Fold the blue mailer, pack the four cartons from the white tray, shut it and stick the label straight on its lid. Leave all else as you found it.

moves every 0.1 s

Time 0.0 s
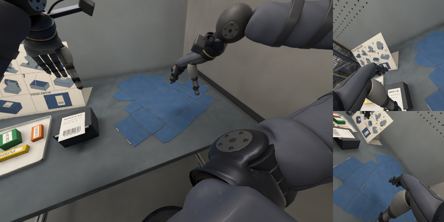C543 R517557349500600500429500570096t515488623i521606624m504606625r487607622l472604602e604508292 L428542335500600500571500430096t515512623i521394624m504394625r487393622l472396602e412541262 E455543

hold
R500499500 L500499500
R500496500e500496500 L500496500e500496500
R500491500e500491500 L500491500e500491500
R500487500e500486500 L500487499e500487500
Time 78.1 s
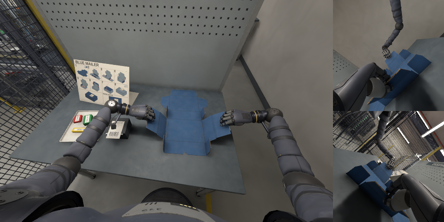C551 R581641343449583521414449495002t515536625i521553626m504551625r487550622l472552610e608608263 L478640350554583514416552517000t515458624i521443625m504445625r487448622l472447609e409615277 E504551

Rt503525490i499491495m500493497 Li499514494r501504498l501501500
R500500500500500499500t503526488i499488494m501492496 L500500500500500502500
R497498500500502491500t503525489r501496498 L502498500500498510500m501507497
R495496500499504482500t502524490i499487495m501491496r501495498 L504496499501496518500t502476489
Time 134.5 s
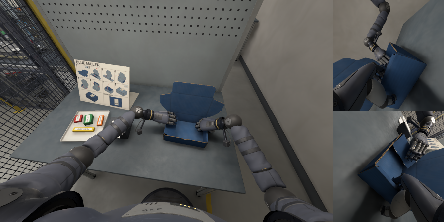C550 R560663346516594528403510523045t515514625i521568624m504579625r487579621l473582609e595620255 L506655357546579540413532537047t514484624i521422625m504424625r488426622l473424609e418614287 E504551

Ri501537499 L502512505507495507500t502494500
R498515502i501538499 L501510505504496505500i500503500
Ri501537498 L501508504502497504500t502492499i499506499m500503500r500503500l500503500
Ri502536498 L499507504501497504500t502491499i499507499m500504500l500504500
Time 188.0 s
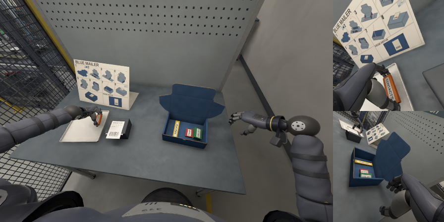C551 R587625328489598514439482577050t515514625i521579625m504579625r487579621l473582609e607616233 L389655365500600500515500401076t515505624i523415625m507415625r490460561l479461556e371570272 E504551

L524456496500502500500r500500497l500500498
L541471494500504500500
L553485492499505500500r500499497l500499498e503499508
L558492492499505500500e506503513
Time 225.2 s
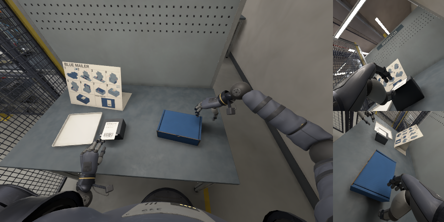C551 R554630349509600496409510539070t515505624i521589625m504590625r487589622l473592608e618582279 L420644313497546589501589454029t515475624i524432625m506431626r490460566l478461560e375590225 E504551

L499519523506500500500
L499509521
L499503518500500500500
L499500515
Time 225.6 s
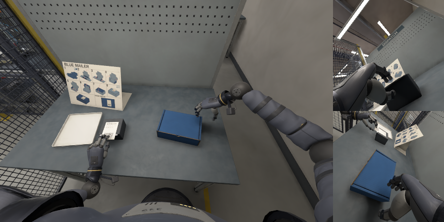C551 R554630349509600496409510539070t515505624i521589625m504590625r487589622l473592608e618582279 L419650323497541591501591459029t515475624i524432625m506431626r490460566l478461560e380598228 E504551

L499499509
L500499503
hold
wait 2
L500500500
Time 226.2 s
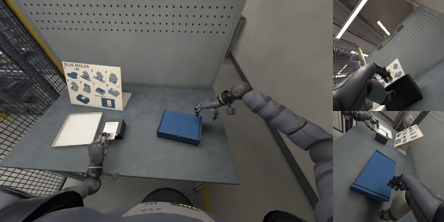C551 R554630349509600496409510539070t515505624i521589625m504590625r487589622l473592608e618582279 L419649325497541591501591459029t515475624i524432625m506431626r490460566l478461560e380599229 E504551

Lt500494500i500505500m500506500
hold
Li500505500m500506500
Lt500495500i500505500m500506500
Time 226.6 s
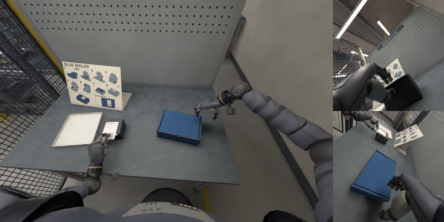C551 R554630349509600496409510539070t515505624i521589625m504590625r487589622l473592608e618582279 L419649325497541591501591459017t515469624i524437625m506438626r490460566l478461560e380599229 E504551

Lt500496500i500505500m500506500
Lt500496500i500505500m500506500
Lt500495500i500505500m500506499
Lt500495500i500505500m500501499
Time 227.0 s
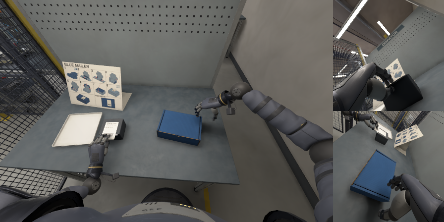C551 R554630349509600496409510539070t515505624i521589625m504590625r487589622l473592608e618582279 L419649325497541591501591459007t515464625i524442626m507443626r490460566l478461560e380599229 E504551

Lt500495500i500506500
Lt500495500i500500499
L500499500t500497500i499503499m500501500
L500495501t500495498i499505498m500504499r500500499l500500499
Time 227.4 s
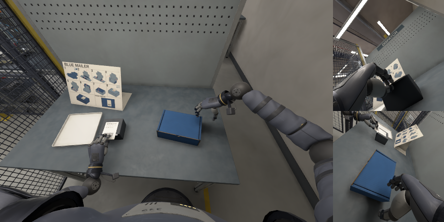C551 R554630349509600496409510539070t515505624i521589625m504590625r487589622l473592608e618582279 L419649325497541591501591459002t515459625i524444626m507443626r490460566l478461560e380599229 E504551

L500489502t501489495i498509497m499507497r500500497l501500497
L500484504t502482492i498511496m499509496
L500479506r500500497
L500474507r500500497l501500497
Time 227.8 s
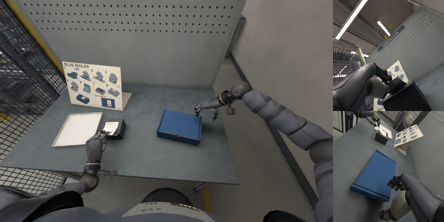C551 R554630349509600496409510539070t515505624i521589625m504590625r487589622l473592608e618582279 L419641327497541591501591459000t515457623i524447625m506446624r490460563l479461557e377595229 E504551

L499470507499500500500r500500497
L499467505498500500500r500500497
L508473503497501500500m500507496r500500497l500500498
L521485504l500500498
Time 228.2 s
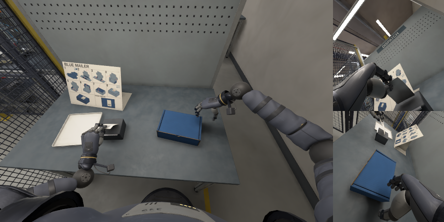C551 R554630349509600496409510539070t515505624i521589625m504590625r487589622l473592608e618582279 L422629329497544590501590456000t515457623i524447625m507446624r491460559l479461554e372586231 E504551

L533492506500502500500
L543493507500503500500r500499498l500499498
L548493507499504500500
L549493507499504500500
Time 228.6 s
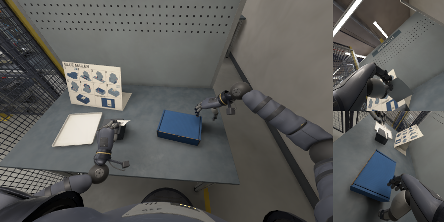C551 R554630349509600496409510539070t515505624i521589625m504590625r487589622l473592608e618582279 L441626333501545589499589455000t515457623i524447625m507446624r491460557l479460552e379598231 E504551

L550493507499505500500r499499499l500499499e524531508
L550495508499505500500e527530511
L550497508499504500500e531530511
L550499507499504500500r500498499l500499500
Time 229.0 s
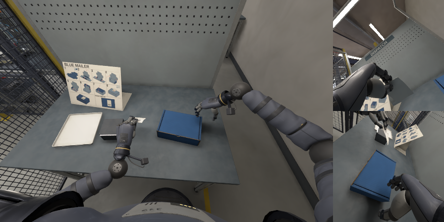C551 R554630349509600496409510539070t515505624i521589625m504590625r487589622l473592608e618582279 L463624336506546588496589454000t515457623i524447625m507446624r490459556l478459551e392612235 E504551

L549500507499505500500
L549502508499505500500
L549504508499504500500
L549504508499504500500
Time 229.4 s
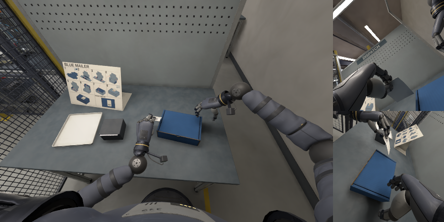C551 R554631349509599496409510539070t515505624i521589625m504590625r487589622l473592608e618582279 L485625340511548587493588453000t515457623i524447625m507446624r490457556l478458551e408624240 E504551

L549504507499504500500e536516517
L549504507499504500500
L549503508498504500500
L549503508498505500500
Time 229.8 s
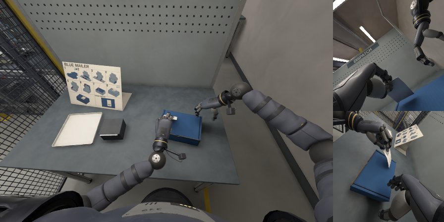C551 R554630349509600496409510539070t515505624i521589625m504590625r487589622l473592608e618582279 L507627343516549585490587452000t515457623i524447625m507446624r490457556l478458551e426630248 E504551

L543503506499504500500
L533502504499503500500
L521501503
hold
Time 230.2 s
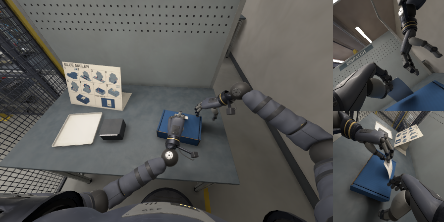C551 R554630349509600496409510539070t515505624i521589625m504590625r487589622l473592608e618582279 L520628345519550584489586451000t515457623i524447625m507446624r490457556l478458551e437631252 E504551

hold
hold
L500500500500501500500
hold
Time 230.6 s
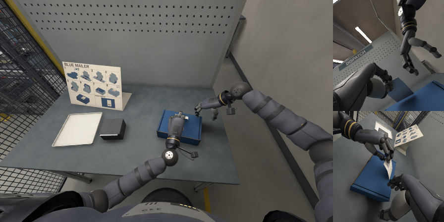C551 R554630349509600496409510539070t515505624i521589625m504590625r487589622l473592608e618582279 L520628345520550584488586451000t515457623i524447625m507446624r490457556l478458551e438631252 E504551

hold
R492502501 L500507498
R483505503 L500513496
R475508504 L498514493500499500500
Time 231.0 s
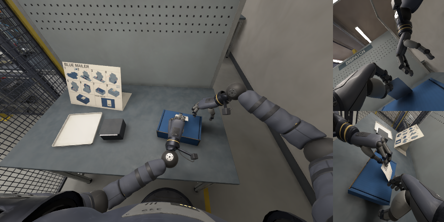C551 R549632350509600496409510539070t515505624i521589625m504590625r487589622l473592608e616583281 L520631344520550584488586451000t515457623i524447625m507446624r490457556l478458551e437631252 E504551

R470510505 L497513491
R468510505 L497513489
R471510504 L498513489
R479511503 L498513491
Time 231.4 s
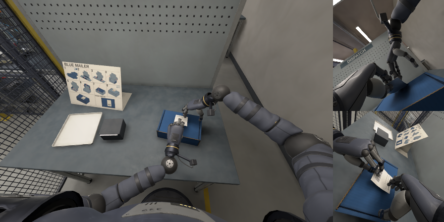C551 R537637352509599496409510539070t515505624i521589625m504590625r487589622l473592608e608587287 L519637340519550584489586451000t515457623i524447625m507446624r490457556l478458551e436631249 E504551

R488512502 L498513493
R494511501 L499508496
R496509500 L500503499
R497508501
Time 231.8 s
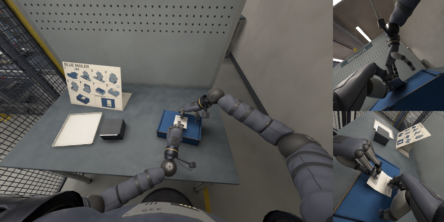C551 R534641352509599496409510539070t515505624i521589625m504590625r487589622l473592608e605589288 L519640338519550584489586451000t515457623i524447625m507446624r490457556l478458551e435631248 E504551

R497509501
R497509500
R498507500
R499505500
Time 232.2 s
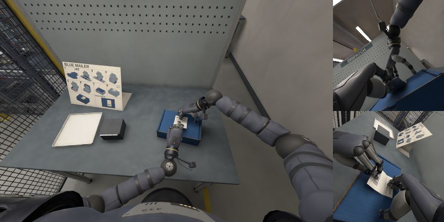C551 R532644353509600497409509539069t515505624i521589625m504588625r487589622l473592608e603591288 L519640338519550584489586451000t515457623i524447625m507446624r490457556l478458551e435631249 E504551

hold
Rm500503501
hold
Rm500504501
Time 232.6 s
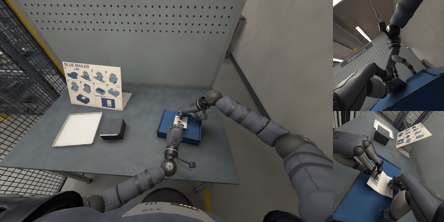C551 R532644353508600497408509539068t515505624i521588625m504587625r487589622l473592608e603591288 L519640338519550584489586451000t515457623i524447625m507446624r490457556l478458551e435631249 E504551

hold
Ri500502500m500505501 Lt501492497i499505498m499504498
Lt501500500i500501500m500501500
Rm500506501 Lt500502500i500498500m500498500
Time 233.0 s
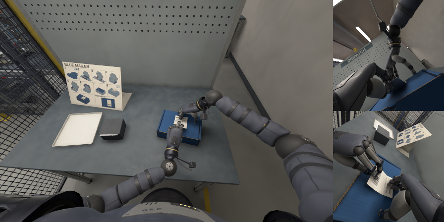C551 R532644353508600497408509539069t515505624i521589625m504587625r487589622l473592608e603591288 L519640338519550584489586451000t515458624i524446625m507446624r490457556l478458551e435631249 E504551

Lt500503500i500497500m500497500
Rm500506501 Lt500503500i500496500m500496500
Rm500507501 Lt500509500i500491500m500492500r500501502l500501501
Lt500514500i500490500m500491501r500503503l501503503
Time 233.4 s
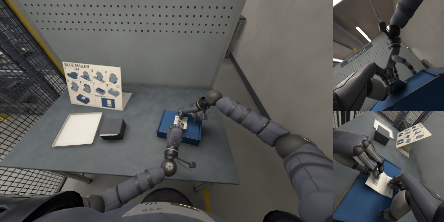C551 R532644353508600497408509539069t515505624i521589625m504588625r487589622l473592608e603591288 L519640338519550584489586451010t515465624i524440625m507440624r490458557l478459551e435631249 E504551

Lt500514500r500502506l500501504
Rm500508501 Lt500511500r500501504l500501503
Lt500507500m500498500r500500503l500499504
Lr500500502l501501504
